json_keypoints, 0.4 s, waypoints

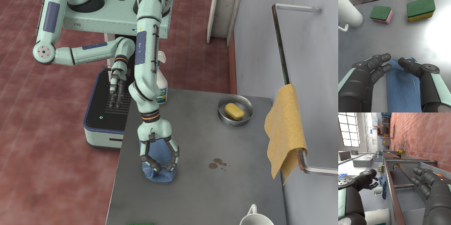R 536 56 875, 98 0 -20, -20 0 -98, 95, tips 0 -60 177, 15 58 178, -15 58 178. L 908 303 965, 46 29 -84, 19 -95 -23, 17, tips 0 21 176, 15 -18 177, -15 -18 177. Camera 1562 323 2033, -64 -2 -77, -8 100 5
{"right": {"points": [418.8, 56.4, 899.6, 547.9, 56.1, 931.8, 524.8, 55.6, 819.2], "thumb": [0.0, -59.5, 176.6], "index": [15.2, 57.9, 178.2], "middle": [-15.2, 58.0, 178.2]}, "left": {"points": [852.0, 267.1, 1065.5, 911.0, 285.1, 961.0, 904.2, 320.0, 969.5], "thumb": [0.0, 20.6, 175.7], "index": [15.2, -18.5, 177.3], "middle": [-15.2, -18.3, 177.3]}}

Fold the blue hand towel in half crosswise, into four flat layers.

{"right": {"points": [418.8, 56.5, 899.6, 547.9, 56.2, 932.1, 524.7, 55.7, 818.9], "thumb": [0.0, -59.8, 176.6], "index": [15.2, 57.7, 178.2], "middle": [-15.2, 57.7, 178.2]}, "left": {"points": [853.8, 255.7, 1040.0, 913.4, 270.9, 934.9, 905.5, 311.2, 944.7], "thumb": [0.0, 23.2, 176.9], "index": [15.2, -21.7, 178.3], "middle": [-15.2, -21.9, 178.3]}}
